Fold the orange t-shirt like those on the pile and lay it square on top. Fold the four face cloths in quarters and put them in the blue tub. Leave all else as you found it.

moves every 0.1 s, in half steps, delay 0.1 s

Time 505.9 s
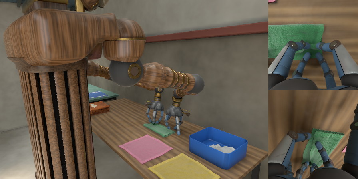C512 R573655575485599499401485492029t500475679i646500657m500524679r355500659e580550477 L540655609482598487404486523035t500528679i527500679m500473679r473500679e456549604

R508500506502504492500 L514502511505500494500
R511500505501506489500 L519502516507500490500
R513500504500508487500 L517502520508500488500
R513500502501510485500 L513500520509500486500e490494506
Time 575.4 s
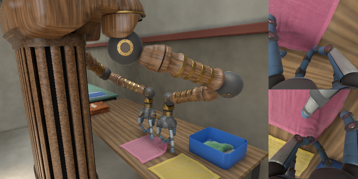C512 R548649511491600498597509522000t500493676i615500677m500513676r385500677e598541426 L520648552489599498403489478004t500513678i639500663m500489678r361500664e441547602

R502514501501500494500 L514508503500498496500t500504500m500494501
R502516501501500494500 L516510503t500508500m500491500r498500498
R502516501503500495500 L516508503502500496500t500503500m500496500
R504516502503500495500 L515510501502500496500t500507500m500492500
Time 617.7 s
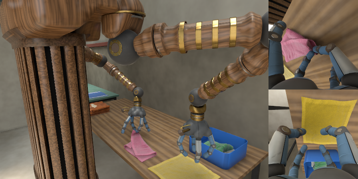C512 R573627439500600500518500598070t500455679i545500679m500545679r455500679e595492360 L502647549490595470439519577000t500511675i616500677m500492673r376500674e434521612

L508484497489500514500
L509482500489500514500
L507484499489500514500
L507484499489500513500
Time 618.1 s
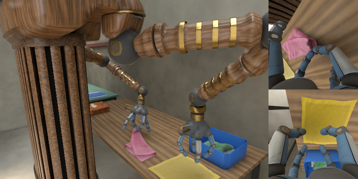C512 R573627439500600500518500598070t500455679i545500679m500545679r455500679e595492360 L503644548481591462437518576000t500511675i616500677m500492673r376500674e438521611

L505488498490500511500
L504490497493500510500
hold
hold
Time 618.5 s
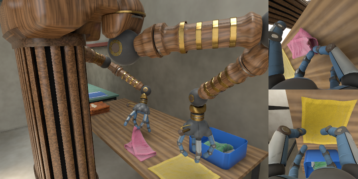C512 R573627439500600500518500598070t500455679i545500679m500545679r455500679e595492360 L504640548473586456436518574000t500511675i616500677m500492673r376500674e442524610

L498502499
hold
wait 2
R487500509501498498500t500501500i499500500m500499500r501500500
R473500518504496495500t500505499i493500498m500492498r507500498
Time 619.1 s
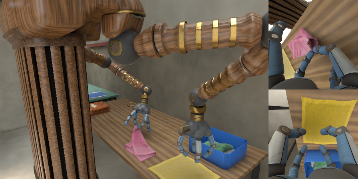C512 R573627439500600500518500598070t500455679i545500679m500545679r455500679e595492360 L505640548473585456436518574000t500511675i616500677m500492673r376500674e442524610

R463502526507496495500t500502500i498500500m500498500r502500500
R459504529507496495500t500504500i496500500m500496500r504500500
R455504534507494495500t500504501i498500501m500497501r502500501
R449504537508492493500i497500501r503500501
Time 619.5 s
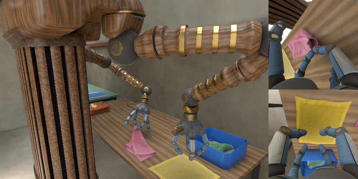C512 R566627444503600504515495599063t500458679i542500678m500541678r458500678e596499361 L505640548473585456436518574000t500511675i616500677m500492673r376500674e442524610

R445506540510492494500t500505500i496500500m500495500r504500500
R444508542510492494500t500506500i495500500m500495500r505500500e507564528
R441510544511492492500t500506500i495500500m500495500r505500500e509568536
R437510547512492490500t500505500i495500500m500495500r505500500
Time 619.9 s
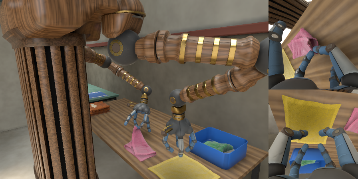C512 R555628453507599511509488599052t500464679i537500679m500536679r463500679e597511366 L505640548473585456436518574000t500511675i616500677m500492673r376500674e442524610

R434512548513492491500t500505500i495500500m500495500r505500500
R433514550512490493500t500506500i495500500m500495500r505500500
R431514551512490493500i495500500m500495500r505500500
R431516551513490491500t500506500i495500500m500495500r505500500
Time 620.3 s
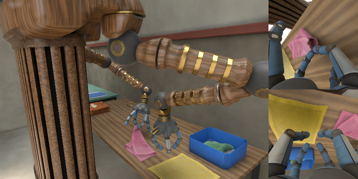C512 R541631464512597521502479598040t500471679i532500679m500530679r468500679e597529376 L505640548473585456436518574000t500511675i616500677m500492673r376500674e442524610

R431518551513490491500i495500500m500495500r505500500e483586572
R433518552512490490500t500506500i495500500m500495500r505500500e483582576
R433520550512490490500i495500500m500494500r505500500e475580574
R432522549513492491500t500505500i495500500m500494500r505500500e469578569
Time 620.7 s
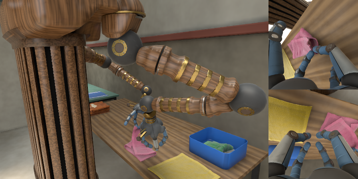C512 R527634476517594530492471595028t500477679i526500679m500525679r474500679e594548391 L505640548473585456436518574000t500511675i616500677m500492673r376500674e442524610

R433526547512492493500i495500500m500494500r505500500
R433530547511492492500t500504500i494500500m500494500r506500500
R436534544511492492500i494500500r506500500
R439534544510492494500t500504498i495500497m500495497r505500497
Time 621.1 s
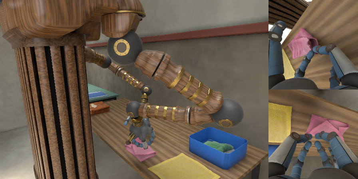C512 R513639487520590539484463592017t500482679i520500679m500518679r479500679e586565406 L505640548473585456436518574000t500511675i616500677m500492673r376500674e442524610

R445534540510492494500t500501499i497500499m500499499r503500499
R452536539510492494500i499500500r501500500 Lr495500497
R459534538509494495500t500499501
R465532536505496498500
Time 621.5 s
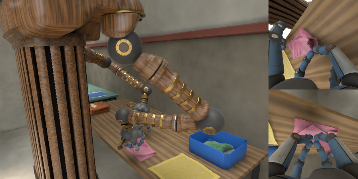C512 R501647497523585547477458588011t500485678i516500678m500515678r484500678e576577417 L505640548473585456436518574000t500511675i616500677m500492673r376500674e442524610

R473532533503496499500
R481532531
R485530526
R487526522
